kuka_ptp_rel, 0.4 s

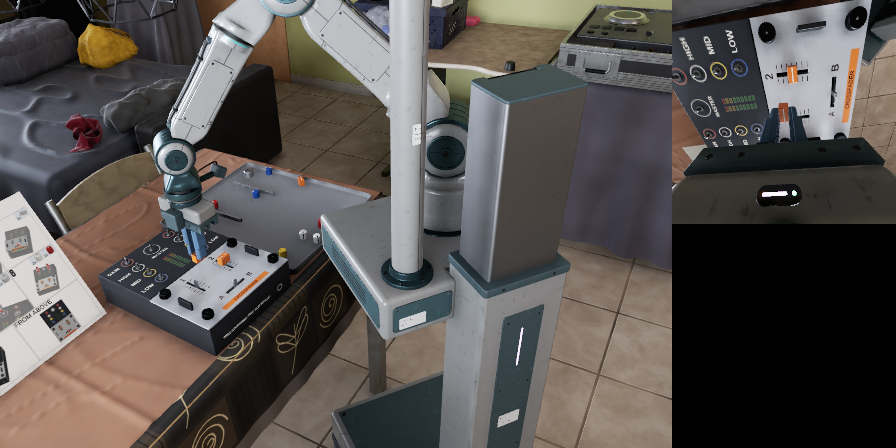R joints -57 39 17 108 -19 36 -37, 228 464 136, 1 0 -100, -84 -54 -1, 13. Torso joints 548. Base. Camera -800 528 842, 78 -28 -56, -37 -93 -6

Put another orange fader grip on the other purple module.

PTP_REL {A1 -4.02, A2 1.47, A3 0.15, A4 -1.27, A5 -0.55, A6 -0.23, A7 2.60}
GRIP(0.5)
